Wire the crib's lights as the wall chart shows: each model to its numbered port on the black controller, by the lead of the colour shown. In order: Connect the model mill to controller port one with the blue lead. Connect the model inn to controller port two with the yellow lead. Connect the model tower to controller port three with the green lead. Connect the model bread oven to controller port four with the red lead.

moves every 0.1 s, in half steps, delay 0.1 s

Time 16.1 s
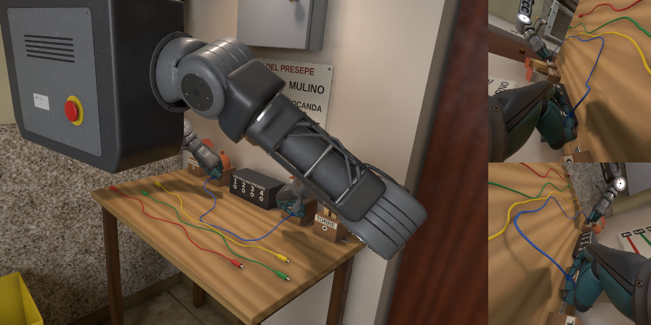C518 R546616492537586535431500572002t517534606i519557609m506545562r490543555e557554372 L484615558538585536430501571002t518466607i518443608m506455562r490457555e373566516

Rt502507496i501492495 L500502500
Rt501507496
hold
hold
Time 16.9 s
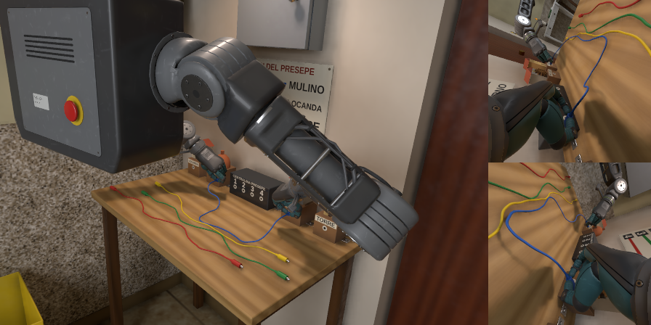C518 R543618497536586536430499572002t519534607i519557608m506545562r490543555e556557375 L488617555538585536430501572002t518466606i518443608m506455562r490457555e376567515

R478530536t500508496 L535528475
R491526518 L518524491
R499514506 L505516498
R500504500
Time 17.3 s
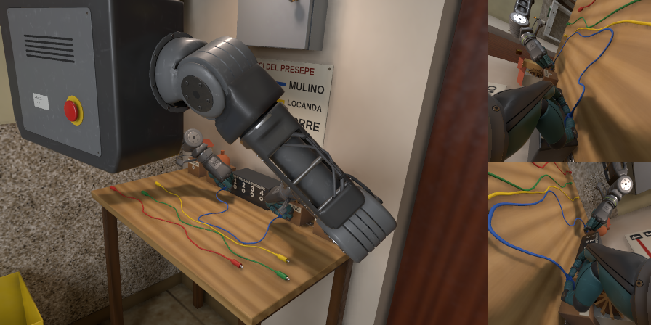C518 R539624503536586535430500572002t519534607i519557608m506545562r490543555e552563383 L494622550538585536430501572002t518466606i518443608m506455562r490457555e382570513

hold
hold
R502500505501500498500 L505500503500502500500
R504502509504500497500 L511500505500504500500
R508502511504500497500 L513500506
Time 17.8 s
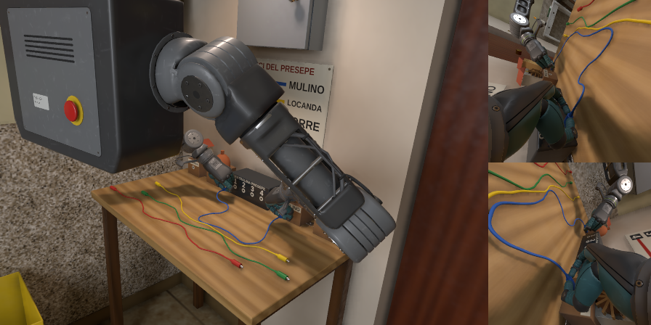C518 R539624504536586536430500572002t518534607i519557608m506545562r490543555e552563383 L495623550538585535431501572002t518466606i518443608m506455562r490457555e383570513

R510502507 L510500507500502500500
R508498506 L505500507
R508498506 L505498507
R504500506 L506500505
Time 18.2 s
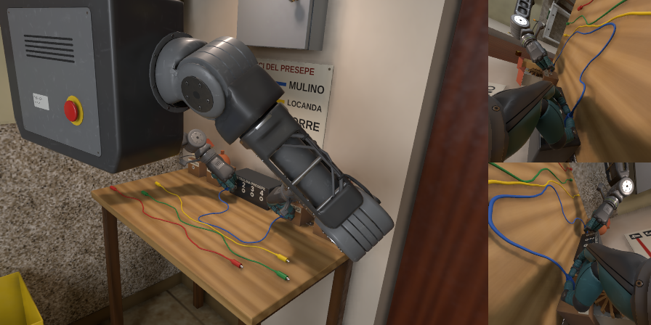C518 R541624506537585537430499572002t518534607i519557608m506545562r490543555e552564385 L497623552539585535432501573002t518466606i518443608m506455562r490457555e386570514

R502504505 L508502502
R504502504 L505500503
R506498505 L505498507
R510496507 L506496510t500491496i502508495
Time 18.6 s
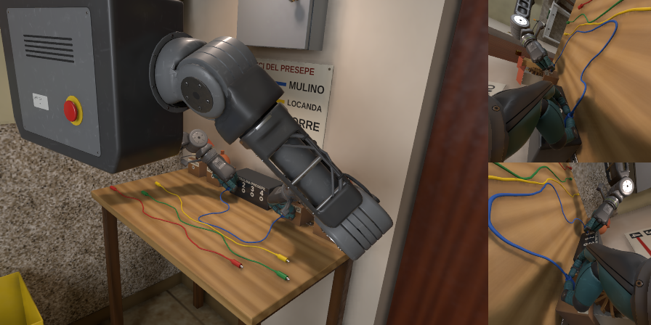C518 R541625506537585537430499572002t519534607i519557608m506545562r490543555e552564386 L498623552539585535432501573002t519466606i518443608m506455562r490457555e387570514

R512496508t500510495i502490494 L508496511t500490495i502510494
Rt500512494i502489493 Lt500488494i503511493
Rt500514493i502488492 Lt500486493i503513493
Rt500515492i503486491 Lt500485491i501514491
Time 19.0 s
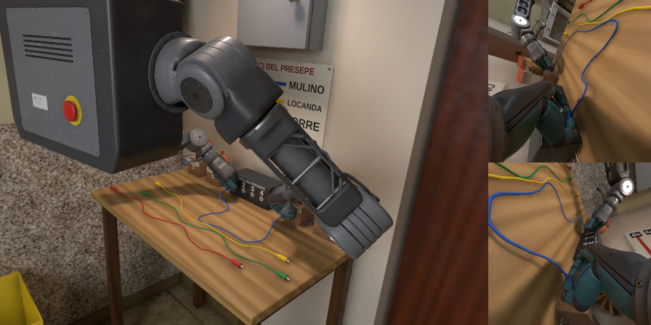C518 R542625507537585537430499572002t519534607i519557608m506545562r490543555e553563386 L498623553539585535432501573002t519466606i521443608m506455562r490457555e388570515

Rt500517490i503485489 Lt500483491i499514491
Ri502485490 Li504515489
hold
L506496505t501483490
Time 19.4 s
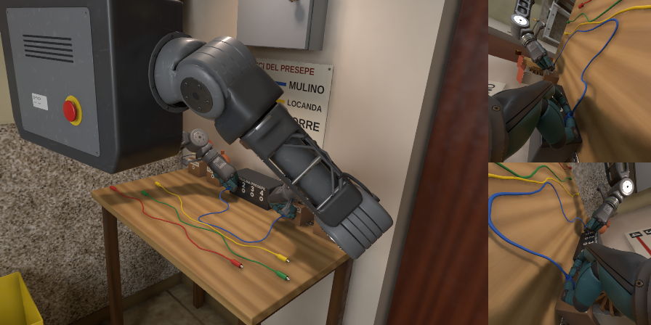C518 R542625507537585537430499572002t519534607i518557608m506545562r490543555e552563386 L498623553539585535432501573002t519466607i519443608m506455562r490457555e388570515

R508496506
R508496506501500498500t501520488i504482488 L505496507503500499500t501480488i504518487r500500501
R513496506504500496500t502523485i505480485 L506496510504500496500t502477485i505521484
R514494507507500495500t502523484i505479484 L508494511508500493500
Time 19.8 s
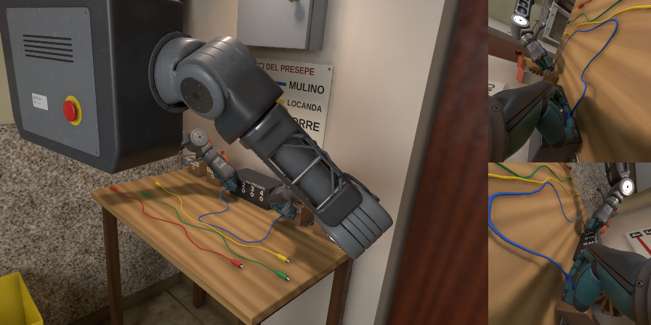C518 R542625507537585537430500571002t519534607i518557608m506545562r490543555e552563386 L498623553539585535432501573002t519466607i518443608m506455562r490457555e388570515

R516492508508500493500 L509492513509500491500
R520492510507502490500 L510492516510500489500t502477484
R519492512507502490500 L511492519510498489500
R521492513509500491500 L513490520510498489500
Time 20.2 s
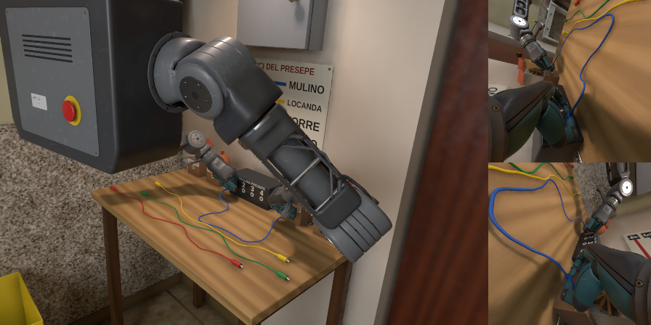C518 R542624507541582541430500571002t519534607i519557607m506545562r490543555e552564385 L499623554544581539433501574002t519466606i519443608m506455562r490457556e386571513

R524492514508500493500 L514488521509500491500
R524492514505502494500 L513488522508500493500
R526490515504502496500 L515488523
R528490516 L514488525
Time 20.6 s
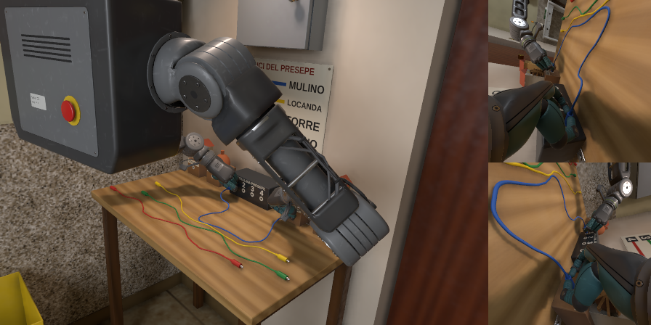C518 R543624507544578544430500571002t520534607i519557607m506545562r490543555e551565384 L499622554548577543433501574001t521465606i519443608m506455562r490457556e385572512

L516488526t499478485i505522483
R529492519 L518488527
hold
hold
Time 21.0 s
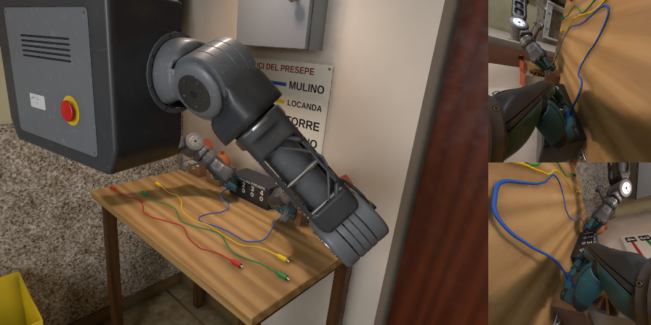C518 R543624508544578545430499571002t521534607i519557607m506545562r490543555e551565384 L499622554548576543433501574002t521465606i519443608m506455562r490457556e386572512

hold
R518494509 L510492516
R511496505 L505494512
R507498504 L503496508
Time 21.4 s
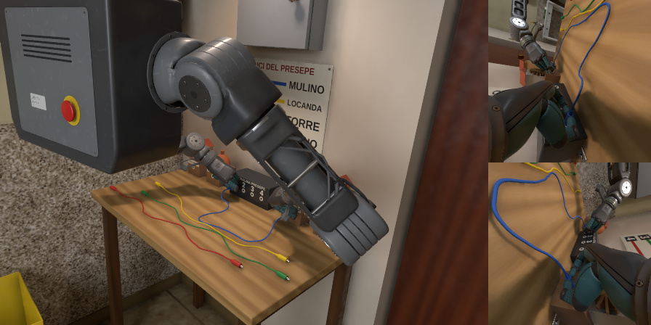C518 R544624508545578545430499571002t521534607i519557607m506545562r490543555e551565384 L500622555548576543433501574002t521465606i519443608m506455562r490457556e386572512

R504498502t500518489i503483489 L502498505t499482490i504517488
Rt500507497i501494497 L500498504t499494497i501507497
Rt500499500i500501500 Lt500501500i500499500
R504500502t500497500i499503500 Lt500503500i500497500
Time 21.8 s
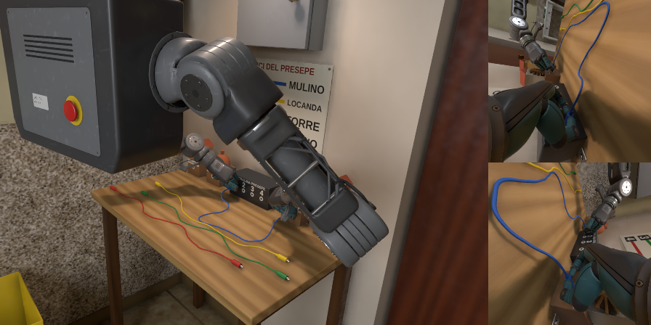C518 R544624508545577545430499572002t521534607i519557608m506545562r490543555e550566384 L500622555549576544433501574002t520466606i518443608m506455562r490457556e385572511

Rt501495501i500504500 Lt501505501i500496500
Li500497500
Rt499499500i500503500m500499503r500499503 Lt500501500
Rt497501499m500499506r500498506 Lt498499499i499498500m500501505r500502504
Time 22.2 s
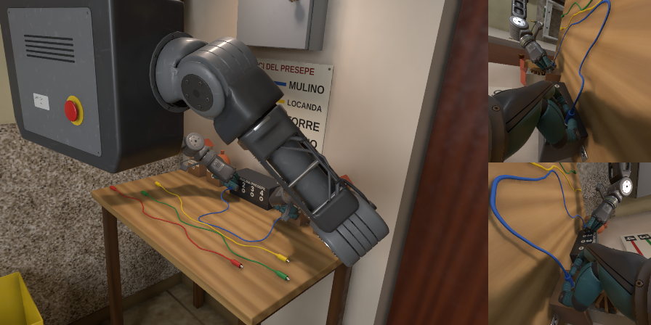C518 R544624509545577545430499572009t521529608i519561608m506545562r490543555e550566384 L500622556549575544432500574008t521470607i518439608m506455562r490457556e385572512

R498498499t497502499i499501500r500497507 Lm500502507r500501505
R494488495m500500506r500499506 L495490493t498499500m500501508r500501505
R488478487m500500506r500500504 L488480487t498499500m500500506r500501505
R487476487m500500502r500500503 L486476488m500500502r500501504
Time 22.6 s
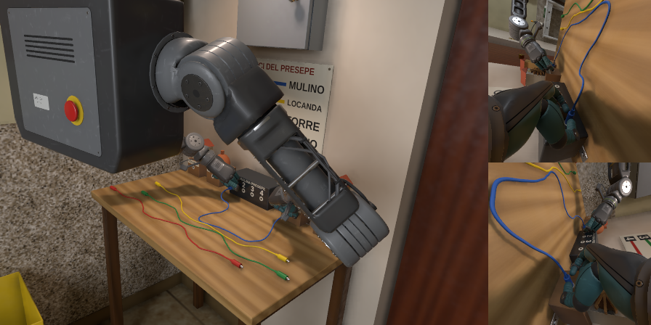C518 R544623508545577545430499572007t518531607i518562608m506544569r490540563e550566383 L500621555548575544432500574008t519469606i518437608m506457569r490458561e384572512

R488476487t499497500i499504500m500500502 L487474491500498500500t499503500i500497500m500500502r500501503
R490472479499508502500m500500502 L475470496497490501500i500497499m500500502r500501502
R488468467498520504500i500503500m500500502 L457468501497482501500
R486478453498534504500 L433478509497468501500
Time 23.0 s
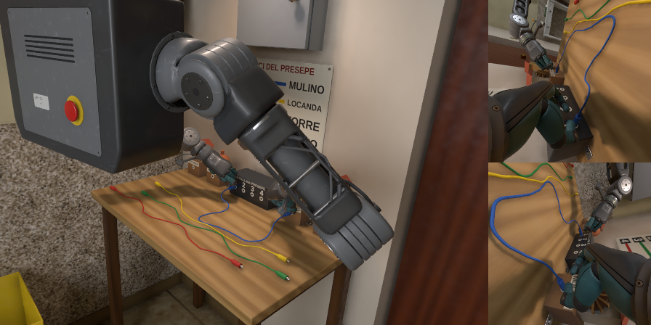C518 R541618505546577544431499572010t518530607i518565608m506544572r490540566e550565379 L497616553548576545431500573009t518470606i518435608m506457572r490459565e378571512

R489488445499546502500m500500501 L419488520497454501500m500500501
R494494441499552502500 L411494525496448500500e430506456
R498496441501556503500 L412496528496446498500e443512445
R501498440501558503500 L414498529498444499500e454516439
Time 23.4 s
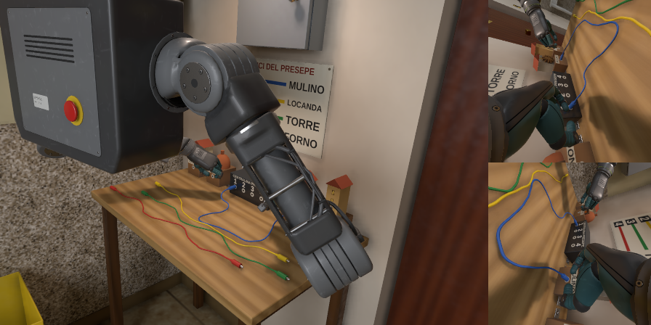C518 R539614492555579527458499591012t517528607i518566608m506544574r490540566e538572369 L478612557531578555412502547012t518472607i518434607m506457574r490460566e363570506

R499500439499558502500 L414500529497444501500e469522433
R496506442499556502500 L416506525497444501500
R493510443499556502500 L417512523497442501500
R493516443497556501500 L419516520497442501500
